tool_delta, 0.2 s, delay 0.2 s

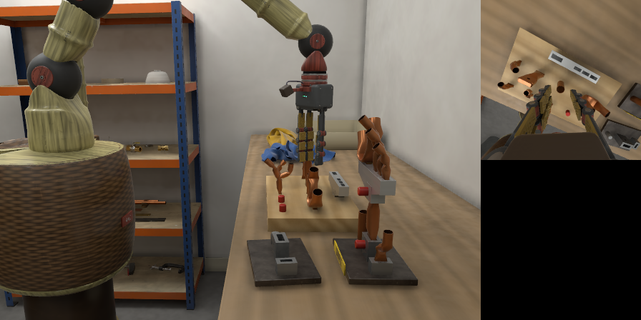R 180 211 983, 0 100 0, 45 0 -89, 42. Camera 345, 0 22 98, 100 2 0

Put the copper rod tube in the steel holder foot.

R500499550500501501500
